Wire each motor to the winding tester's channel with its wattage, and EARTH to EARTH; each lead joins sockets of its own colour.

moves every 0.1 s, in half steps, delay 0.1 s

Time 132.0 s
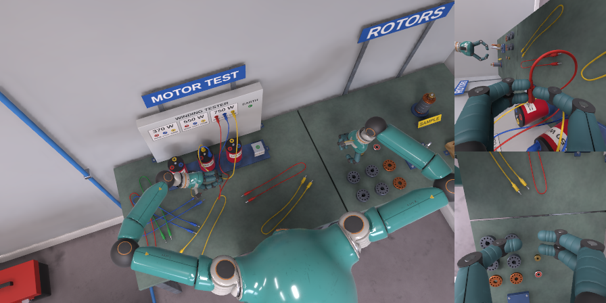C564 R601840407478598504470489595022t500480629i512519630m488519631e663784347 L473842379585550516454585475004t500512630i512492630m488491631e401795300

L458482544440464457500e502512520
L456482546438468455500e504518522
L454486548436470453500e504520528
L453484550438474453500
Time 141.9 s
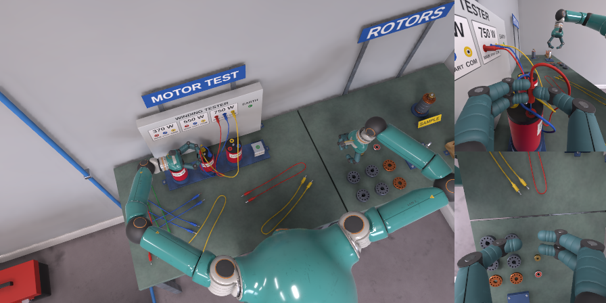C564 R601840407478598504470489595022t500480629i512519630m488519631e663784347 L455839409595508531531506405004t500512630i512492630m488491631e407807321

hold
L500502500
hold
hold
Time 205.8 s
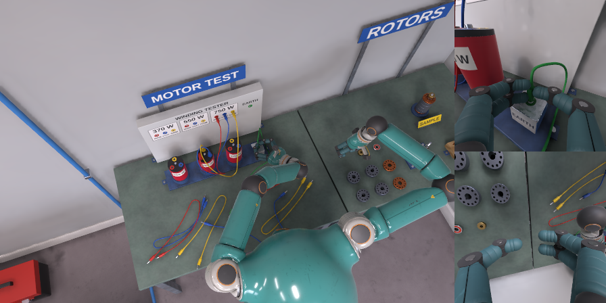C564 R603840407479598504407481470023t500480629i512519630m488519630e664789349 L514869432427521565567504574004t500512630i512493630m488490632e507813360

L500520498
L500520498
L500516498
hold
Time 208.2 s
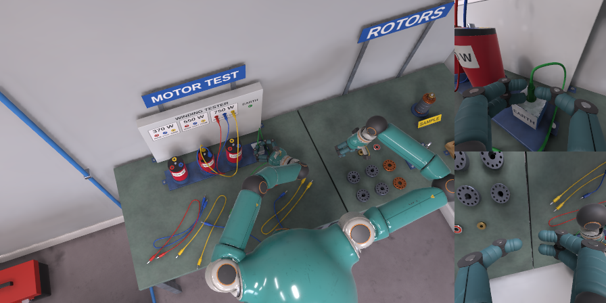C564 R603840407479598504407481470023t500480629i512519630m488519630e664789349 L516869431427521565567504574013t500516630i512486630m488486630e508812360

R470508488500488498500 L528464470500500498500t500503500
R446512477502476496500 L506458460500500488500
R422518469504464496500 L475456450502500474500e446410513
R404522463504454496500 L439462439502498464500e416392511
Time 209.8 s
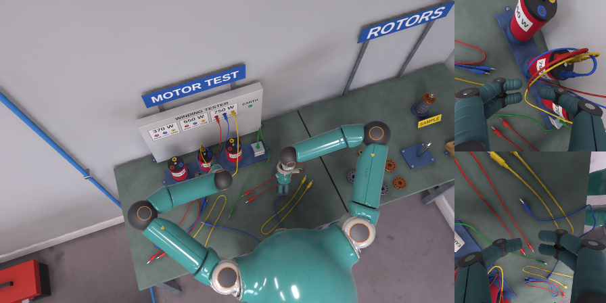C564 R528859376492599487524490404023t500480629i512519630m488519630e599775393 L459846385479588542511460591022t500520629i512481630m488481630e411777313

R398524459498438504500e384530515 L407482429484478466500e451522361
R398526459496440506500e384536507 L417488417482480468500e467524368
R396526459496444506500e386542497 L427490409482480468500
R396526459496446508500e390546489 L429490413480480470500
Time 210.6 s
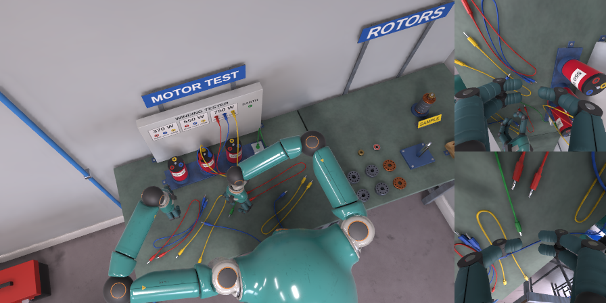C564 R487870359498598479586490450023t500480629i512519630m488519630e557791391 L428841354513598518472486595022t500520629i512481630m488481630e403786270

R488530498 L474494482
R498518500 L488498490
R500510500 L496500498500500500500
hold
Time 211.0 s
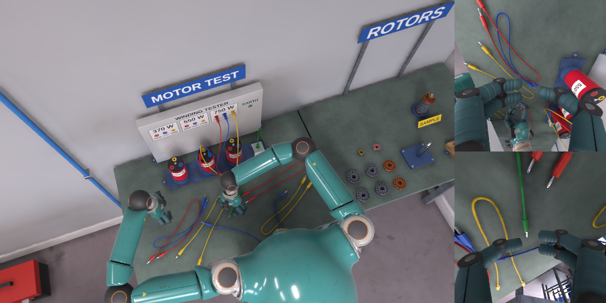C564 R483878357499597478590491457023t500480629i512519630m488519630e552798390 L422840349515598515470490595022t500520629i512481630m488481630e403788266

hold
hold
R502504504
R502512510
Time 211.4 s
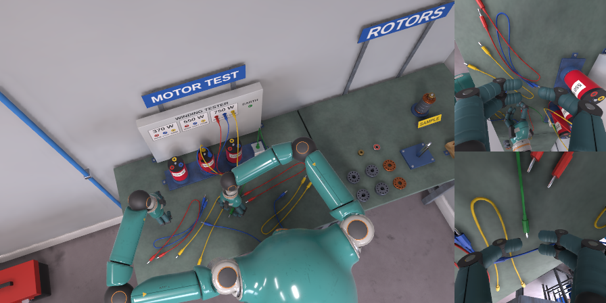C564 R483879357499597478590492457023t500480629i512519630m488519630e552798390 L421840349515598515470490595022t500520629i512481630m488481630e403788266

R502520516
R504524520500498500500
R502526516
R502530508
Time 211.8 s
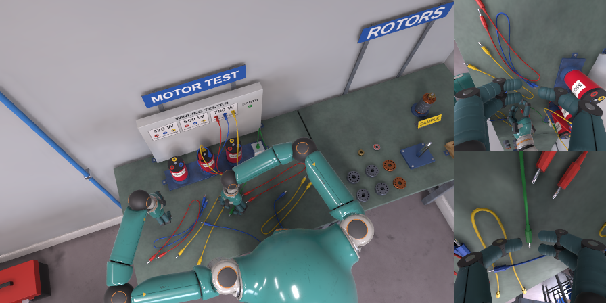C564 R484884361499597478590491458023t500480629i512519630m488519630e553802391 L421840349515598515470490595022t500520629i512481630m488481630e403788266

R498528498
R498524494
R498518494
R498510496
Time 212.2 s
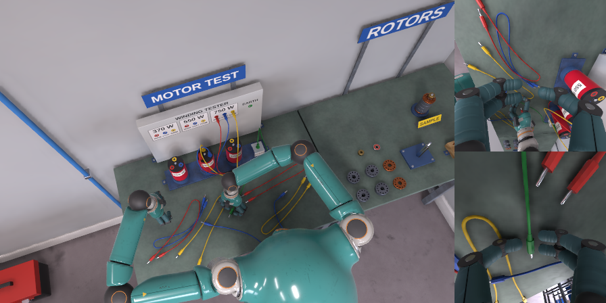C564 R483888361499597478590492458022t500480628i512519630m488519630e552805391 L421840349515598515470490595022t500520629i512481630m488481630e403788266

R500510496
R500508498t500499502i500499501
hold
R502506498t500498503i500499502 L500500500
R502506498t500504501i500496501m500496500
R502504500t500504501i500496501
Ri500495500m500496500
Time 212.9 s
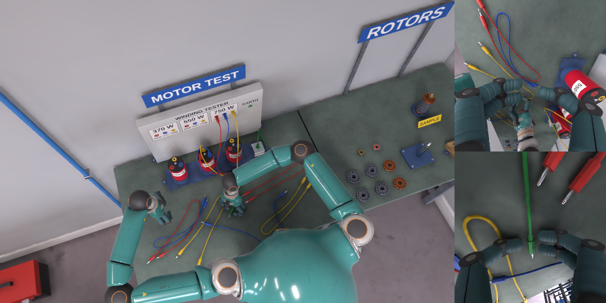C564 R483888361498598478590492457019t500482629i512518630m488518630e552805391 L422840349515598515470490595022t500520629i512481630m488481630e403788266

Rt500503500i500495500m500496500
Rt500503500i500495500m500496500
Ri500496500m500496500
Rt500503501i500496501m500496501
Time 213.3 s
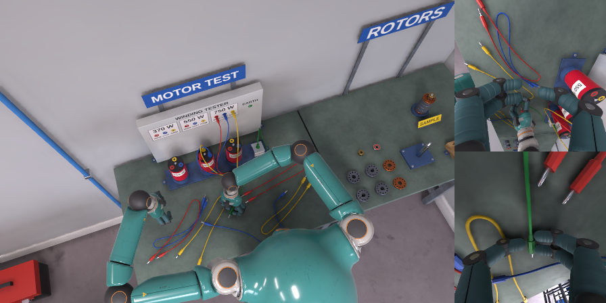C564 R483888361498598478590492458010t500485629i512512630m488513630e552805391 L422840349515598515470490595022t500520629i512481630m488481630e403788266

Rt500504501i500496501m500496501
Rt500499500i500496501m500501500
Rt500501499i500499500m500498499
Rt500505497i500496498m500495497
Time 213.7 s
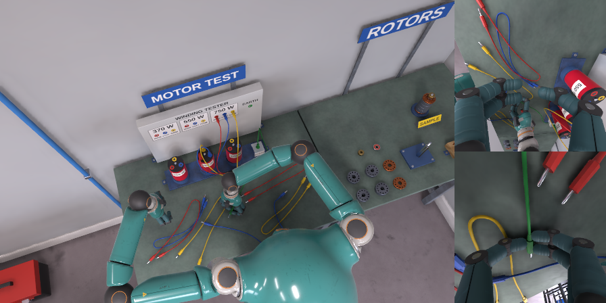C564 R483888361498598478590492458007t500487630i512509630m488511631e552805391 L422840349515598515470490595022t500520629i512481630m488481630e403788266

R502504500t500509495i500494497m500492496
Rt500509495m500492496
Ri500494497
hold
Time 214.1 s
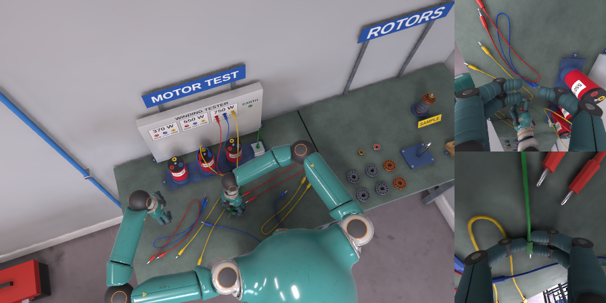C564 R483888361499598478590492458005t500487629i512508630m488510630e552805391 L422840349515598515470490595022t500520629i512481630m488481630e403788266

hold
R500498500t500514491i500490494m500488493
R500494500t500520485i500484490m500482489
R500484502t500520486i500485491m500483490
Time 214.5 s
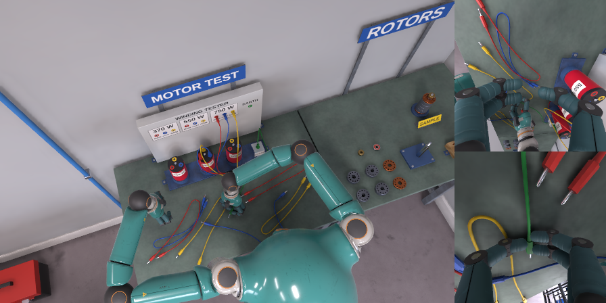C564 R484888361499598478590492458005t500487629i512508629m488510630e553805391 L422840349515598515470490595022t500520629i512481630m488481630e403788266

R502474504500502500500t500517489i500488493m500485492
R504462510500508500500t500516489
R508456520500516502500i500488493
R516454534500528504500e540462514
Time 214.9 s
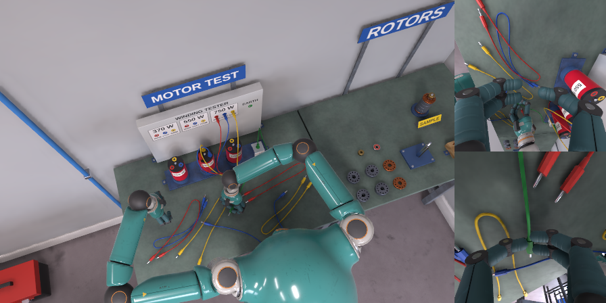C564 R484883362498598478589492455004t500488630i512508630m488510631e554802392 L422840349515598515470490595022t500520629i512481630m488481630e403788266

R522452548498540506500
R525450560496552506500
R529446568494562508500
R529444570492566510500e588466515
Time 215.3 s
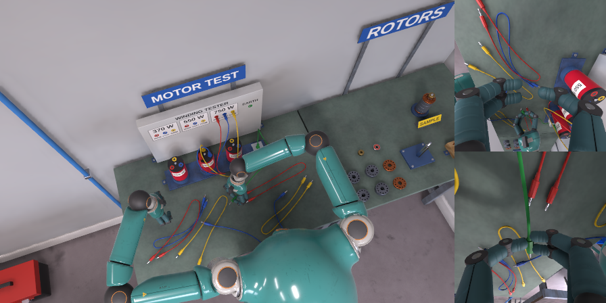C564 R488872372488597479573494432004t500488630i512508630m488510631e566794396 L422840349515598515470490595022t500520629i512481630m488481630e403788266

R529446570490568512500e586468509
R529448568486570512500e584476505
R527446566482570512500e580476501
R527448566478568512500e574480495
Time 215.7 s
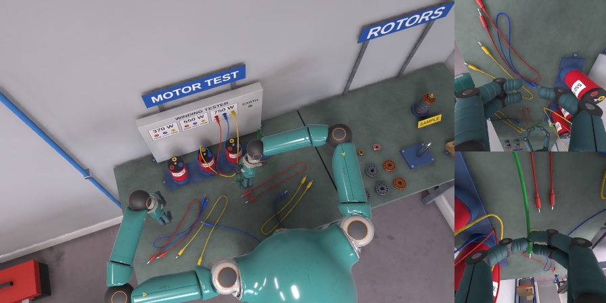C564 R494860387469593482530492405004t500488630i512508630m488510631e585788398 L422840349515598515470490595022t500520629i512481630m488481630e403788266

R527448566476568514500
R527452566472566516500
R527450566468564516500
R527448568466564516500e556496489
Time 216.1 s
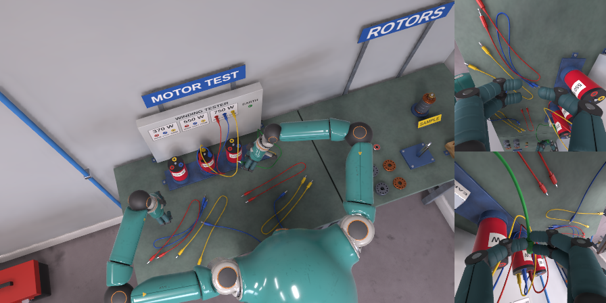C564 R500847404449585486477471407004t500488630i512508630m488510631e604786396 L422840349515598515470490595022t500520629i512481630m488481630e403788266

R527448568466562516500e548490486
R527446568464558518500
R529444572460554518500
R529446576460550518500
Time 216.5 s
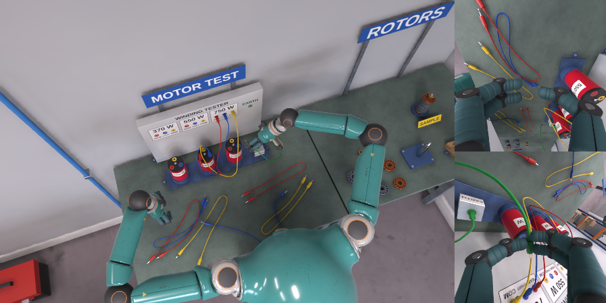C564 R505836417435576491448447433004t500488630i512508630m488510631e612785394 L422840349515598515470490595022t500520629i512481630m488481630e403788266

R525450578460546518500
R513470578468536514500e498514504
R501492574478524510500
R495506552490512506500
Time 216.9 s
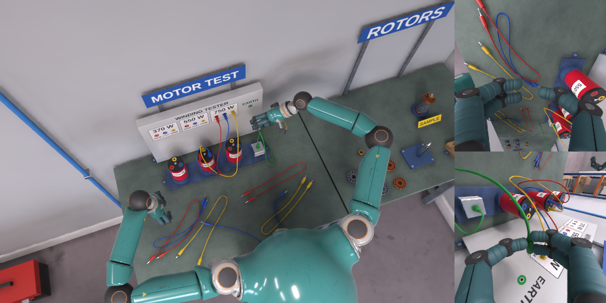C564 R510826435424565494439426471004t500488630i512508630m488510631e616787394 L422840349515598515470490595022t500520629i512481630m488481630e403788266

R494508532
R496506516
R498504506500500500500
R498502502
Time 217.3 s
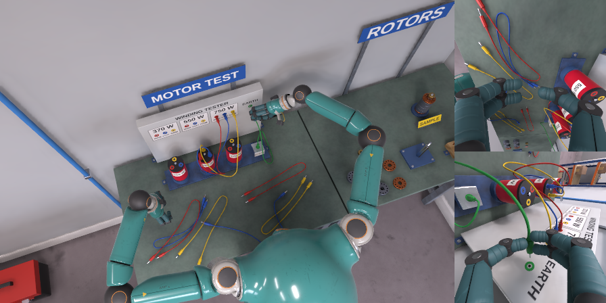C564 R509827443422562495440423478004t500488630i512508630m488510631e611791396 L422840349515598515470490595022t500520629i512481630m488481630e403788266

R500502502
hold
hold
hold
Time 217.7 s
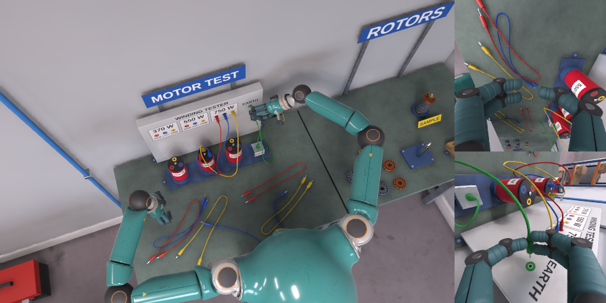C564 R509828443422562495440423478004t500488630i512508630m488510631e611791396 L422840349515598515470490595022t500520629i512481630m488481630e403788266

R498498512
R496498522
R496498524500498500500
R496498522
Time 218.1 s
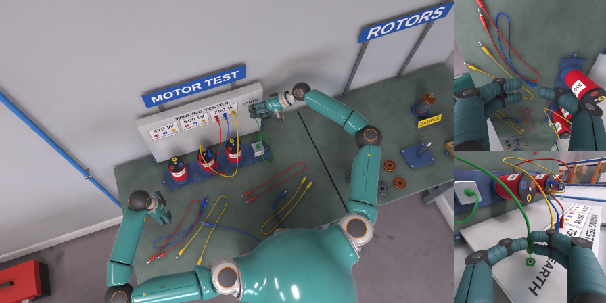C564 R509827447422562495440423478004t500488630i512508630m488510631e608792397 L422840349515598515470490595022t500520629i512481630m488481630e403788266

R496500518
R496500514e484516508
R496500512e484516508
R496500512500500500500e484510506
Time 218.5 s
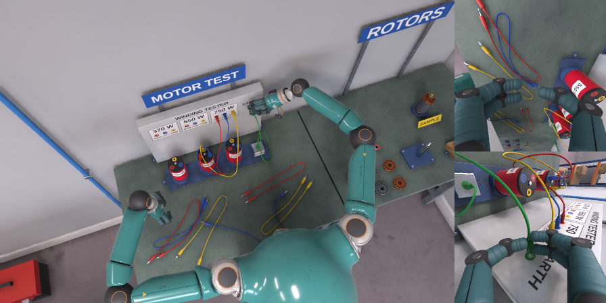C564 R508828450422562494440423477004t500488630i512508630m488510631e605794398 L422840349515598515470490595022t500520629i512481630m488481630e403788266

R496498514t500518488i500487493m500484491e484504504
R496500514t500520485i500485491m500483489e486506504
Rt500522483i500484489m500481487
Rt500523482i500483488m500480487
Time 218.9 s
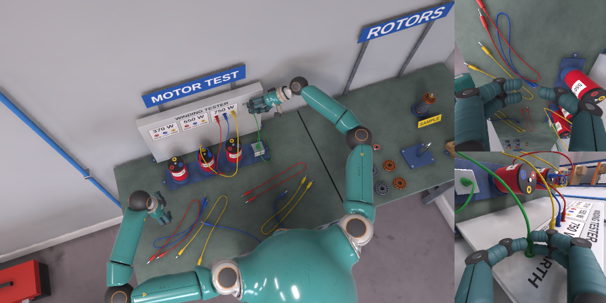C564 R507828451422563494440423477004t500488630i512507630m488510631e602796399 L422840349515598515470490595022t500520629i512481630m488481630e403788266

hold
hold
R496498512
R496498518
R494498520
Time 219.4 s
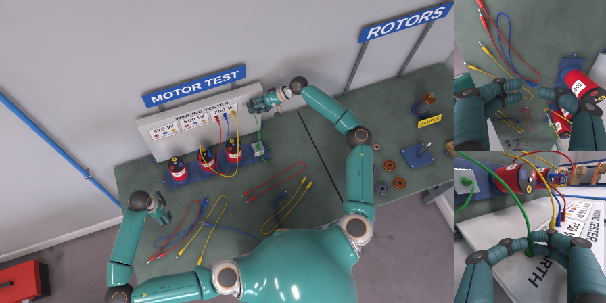C564 R507828452422563494440423478004t500488630i512507630m488510631e602796399 L422839349515598515470490595022t500520629i512481630m488481630e403788266

R494498520
R494498522
R494498524
R494498524
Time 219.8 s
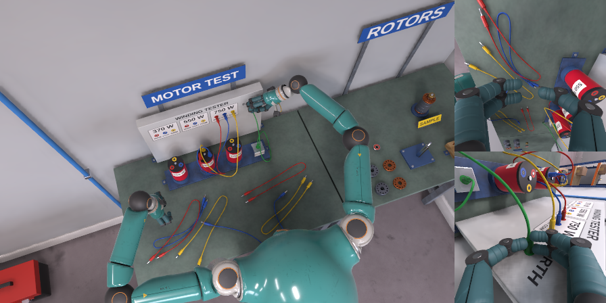C564 R507828453423563493440423477003t500488630i512507630m488510631e599797400 L422839348515598515470490595022t500520629i512481630m488481630e403788266

hold
hold
R498498514
R500498504
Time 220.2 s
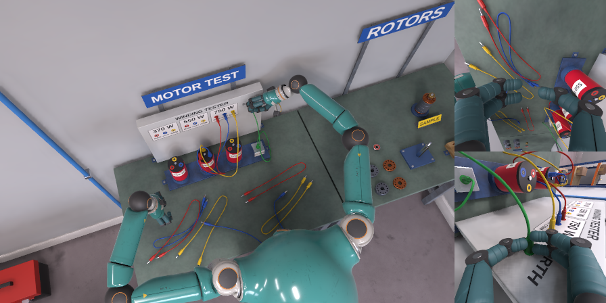C564 R507828453423563493440423477003t500488630i512507630m488510631e599797400 L422839348515598515470490595022t500520629i512481630m488481630e403788266

R502498500
R502498496
hold
hold
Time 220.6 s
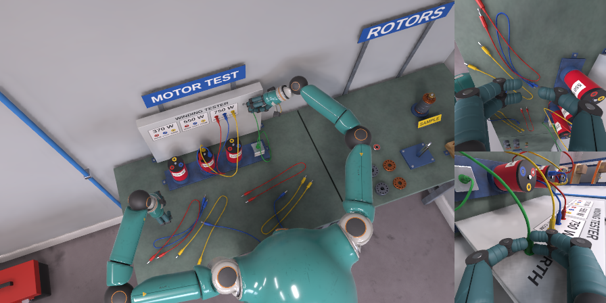C564 R507828453422562494440423478003t500488630i512507630m488510632e602796399 L421840349515598515470490595022t500520629i512481630m488481630e403788266

hold
R500498498t500521484i500484490m500481488 L500504500500510504500
R500498500t500511491i500494495m500491493 L500512502502522506500
R504496498t500499498i500505499m500502498 L498520504502538510500
R510494494t500495500i500508501m500506499 L498526504502552514500
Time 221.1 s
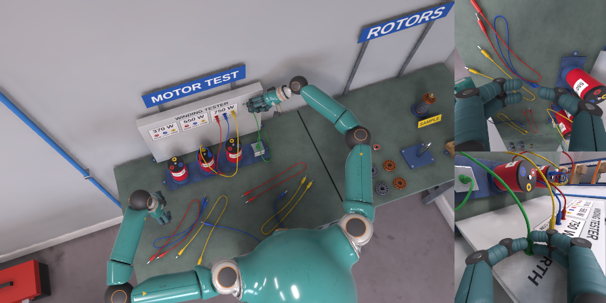C564 R507828452422562494440423478004t500488630i512508630m488510631e602796399 L421841349514598514481489597022t500520629i512481630m488481630e403788267

R518486492t500494500i500509501m500507500 L498528504500566518500
R526482490t500496500i500505501m500505500 L498530504500572520500
R536478484t500495500i500505500m500505500 L498530506498576518500
R546476476498500498500t500497500m500503500 L498528506496576516500
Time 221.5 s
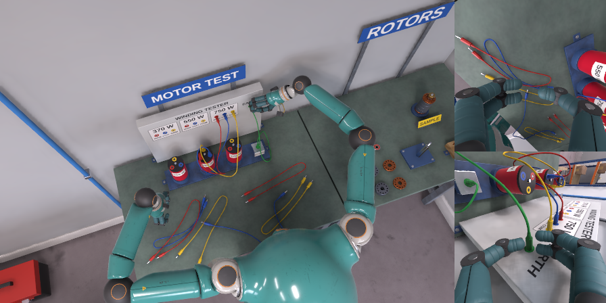C564 R512824451422562494440423477017t500483629i512516631m488516630e608795398 L421848350506599509531489594022t500520629i512481630m488481630e403787272

R560482465494504492500e562470477 L500526506496576516500
R574492457490510486500 L500526504494578514500
R590506453488514480500 L498528504492578512500
R601522451486516476500 L498528504490576512500
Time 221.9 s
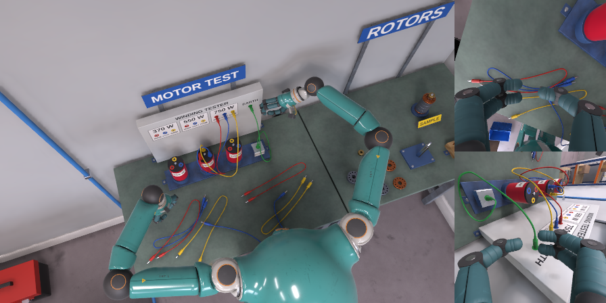C564 R523821444425566495435426482022t500480630i512519630m488519630e619790393 L420853351500600504574498567022t500520629i512481630m488481630e402786276

R603524451484520474500 L498526506490576512500
R605524449484522472500 L500526506488578510500
R603524449486522472500e563478447 L500528504486576508500e502496532
R603524451486524470500 L498530504484576508500e502494532
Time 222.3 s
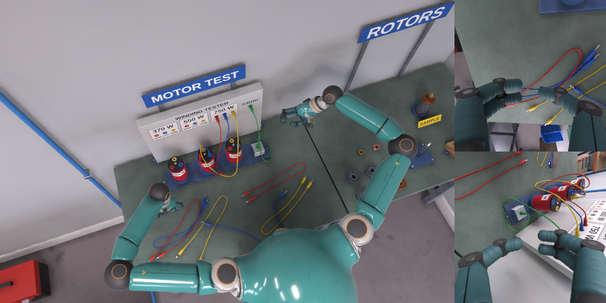C564 R546826433438579498421438501022t500480630i512519630m488519631e636786383 L420859352492600498599508515022t500520629i512481630m488481630e402786283

R603524451486526470500 L498530504484576508500e502498532
R603524451488526472500 L500532502482574506500
R603526451490526472500 L502532502482566504500
R602524453492526474500 L500530502486552502500
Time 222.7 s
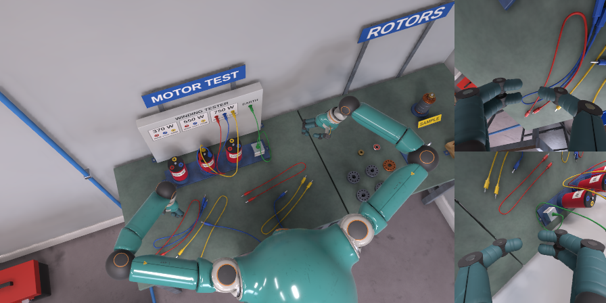C564 R572832421458591500412460524022t500480630i512519630m488519631e652784367 L419867353483598491587511453022t500520629i512481630m488481630e402786292

R600524453494524476500 L500530502492530500500
R594524453496520478500 L500528502
R580520461496516484500 L500518500
R564516471496512488500
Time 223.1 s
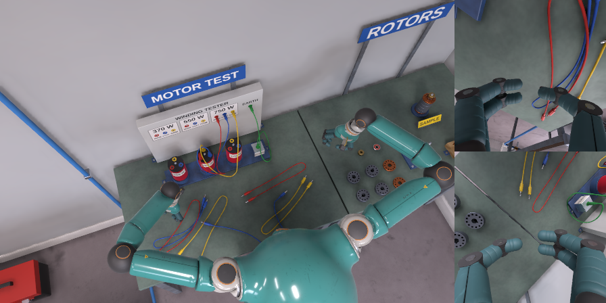C564 R591837412473596503412474540022t500480630i512519630m488519631e659785357 L419872353481598489577508436022t500520629i512481630m488481630e402788295

R544510480
R526506486
R512504494
R504502498
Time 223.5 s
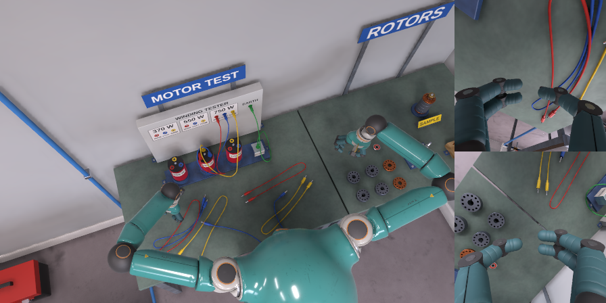C564 R602840407478598503413479545022t500480630i512519630m488519631e663787349 L419873353481598490577508437022t500520629i512481630m488481630e402788295

hold
hold
B499500500
B491500500
B477500500
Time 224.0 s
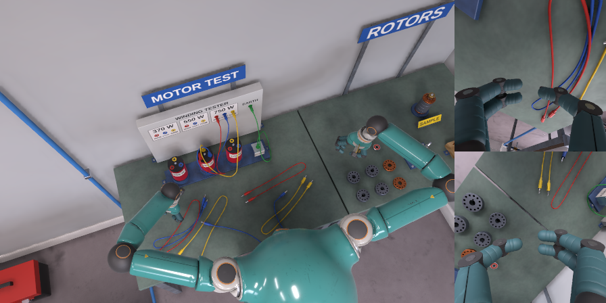C564 R603840407478598502413480545022t500480630i512519630m488519631e664787348 L419873353481598489577508437022t500520629i512481630m488481630e402788295

B462501500
B451501500
B445501499
B445501499
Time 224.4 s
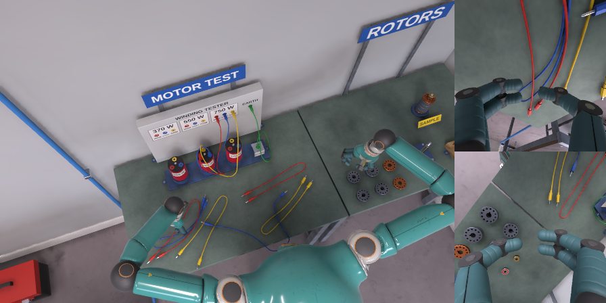C564 R608840390478598503413480545022t500480630i512519630m488519631e668787334 L424873336481598489577508437022t500520629i512481630m488481630e406788281

B451501500
B462500500
B477500500
hold
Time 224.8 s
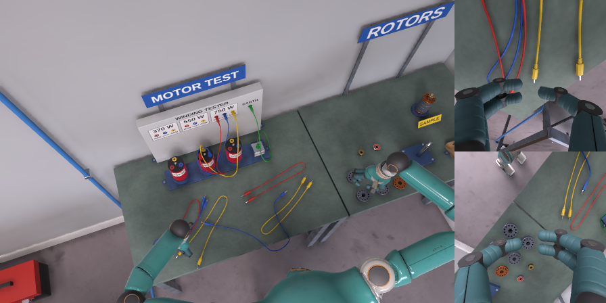C564 R614840370478598503413479545022t500480630i512519630m488519631e674787314 L430873316481598490577509437022t500520629i512481630m488481630e412788261

hold
hold
hold
hold
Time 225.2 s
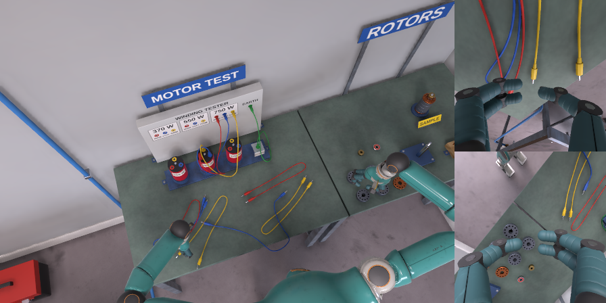C564 R614840371478598503413480545022t500480630i512519630m488519631e675787312 L430873317481598490577508437022t500520629i512481630m488481630e413788259

hold
hold
hold
L502512500
